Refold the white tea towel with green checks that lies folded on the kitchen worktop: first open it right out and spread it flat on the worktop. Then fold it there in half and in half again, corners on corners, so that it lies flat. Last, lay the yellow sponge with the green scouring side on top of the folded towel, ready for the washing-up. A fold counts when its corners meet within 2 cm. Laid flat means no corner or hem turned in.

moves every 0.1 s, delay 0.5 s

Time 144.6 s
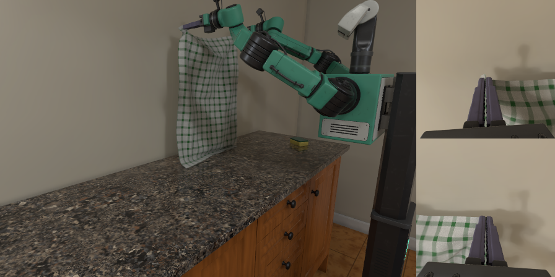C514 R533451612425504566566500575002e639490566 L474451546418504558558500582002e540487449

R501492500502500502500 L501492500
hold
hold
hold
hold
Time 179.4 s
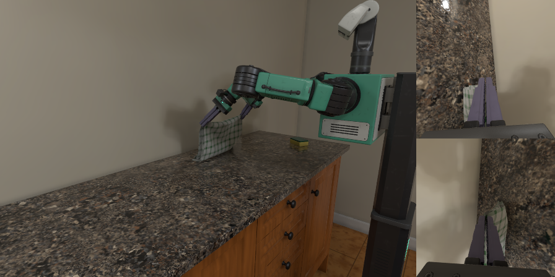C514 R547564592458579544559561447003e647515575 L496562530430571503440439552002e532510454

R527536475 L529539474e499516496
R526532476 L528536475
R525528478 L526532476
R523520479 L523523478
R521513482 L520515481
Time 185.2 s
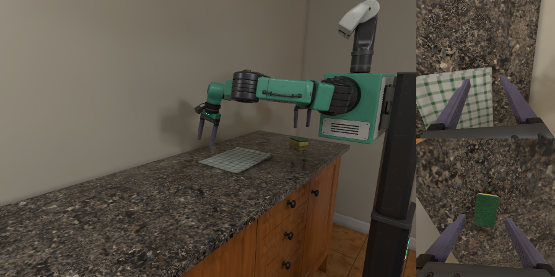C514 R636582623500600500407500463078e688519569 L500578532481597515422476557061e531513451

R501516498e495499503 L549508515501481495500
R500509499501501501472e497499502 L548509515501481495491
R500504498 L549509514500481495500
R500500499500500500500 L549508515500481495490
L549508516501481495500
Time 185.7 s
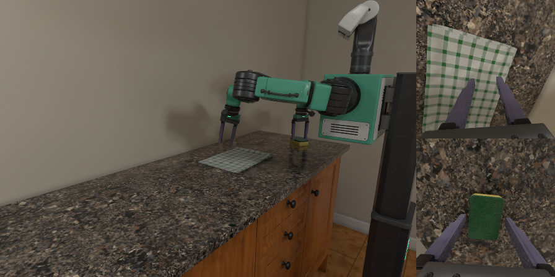C514 R635600624500600500406500466078e685522571 L525583541485598509406483528032e534513461

L549508516501481495494
R500499498 L548508515500481495500
L548509515500481495495e523506525
L545510515501482496500
L541513513501484496500
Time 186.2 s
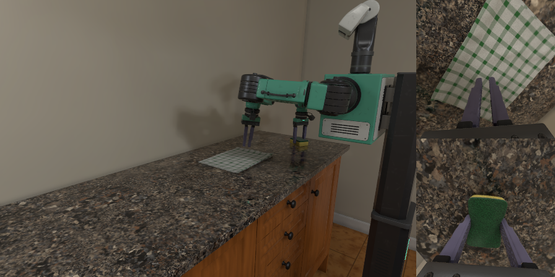C514 R635603624500600500406500467052e684522571 L551588550490599506401491493013e541516475

L530519509501489497500
L518524505501493498500
L507522501
L501516499
L500508499
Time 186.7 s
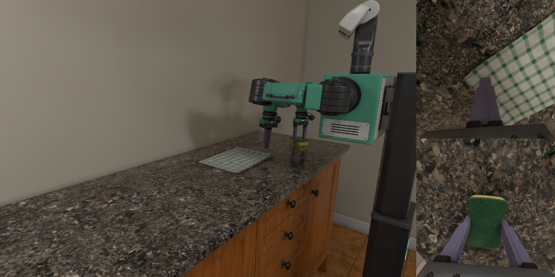C514 R636603624500600500406500466052e684522571 L576594559497600503408498461000e552521488

L500501499
L499494498
L498487497500500500510
L493479490500500500508
L487475481501500500510e479482485
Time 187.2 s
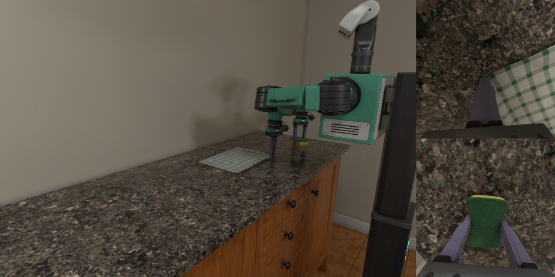C514 R635602624500600500406500466052e684522571 L581603561498600504411500455000e556526490

L479478470
L473483463501499501509
L470486459
L469488458500500501504
L469489458501500501500
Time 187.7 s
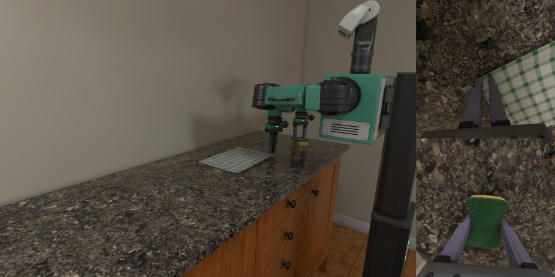C514 R635603624500600500406500466052e684522571 L578596558498600505411500455006e551521486

L469489458501500501505e480489454
L469488457
L469488457500499500505
L469489457500499501500
L469489458500500501504
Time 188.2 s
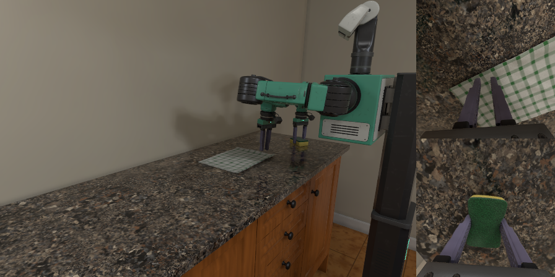C514 R635603624500600500406500466052e684522571 L563589537496600507411500454019e535516465

L469489458500500501500
L469488458501500501505
L469488458501499501500
L469489458
L470489459500500501500
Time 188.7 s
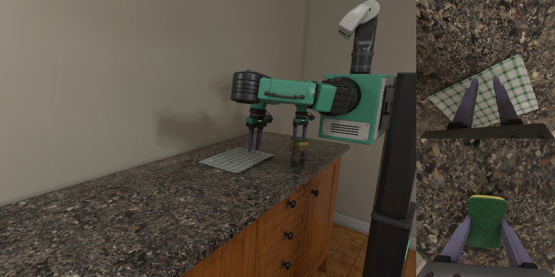C514 R635603624500600500406500466052e684522571 L547583515495599509412500453033e530513438

L473490462500500501500
L479492471500500501500
L486495481500500500503
L493497490
hold
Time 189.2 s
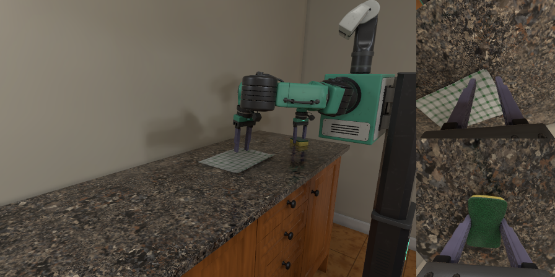C514 R635603624500600500406500466052e684522571 L531577494494599512412500453038e536516412

hold
hold
hold
hold
R500492499 L500500499500500501539
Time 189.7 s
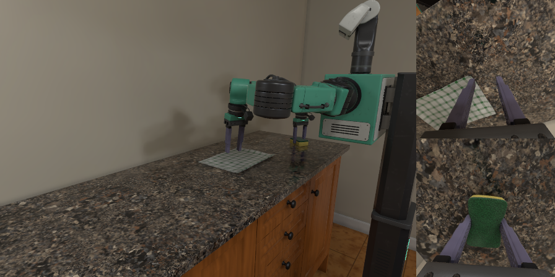C514 R635603624500600500406500466052e684522571 L524574485494599512412501453041e540517404

R500483499
R497473496
R492468492500499500500
R481474484500497500500
R470484477500495500500
R463492472500494500500
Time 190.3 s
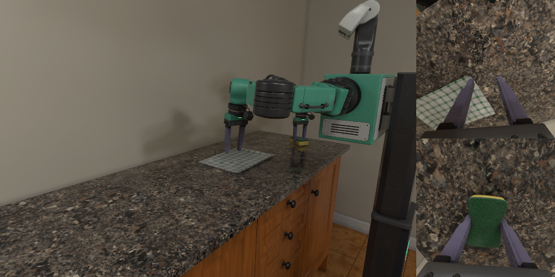C514 R635599624500600500406500466052e685521571 L524575485493599512412499453076e540517404

R460497470500494500500
R459499468499494500500
R459499467499494500500e477496508
R459498468500494501500e474495507
R458499468500494501500e472496507
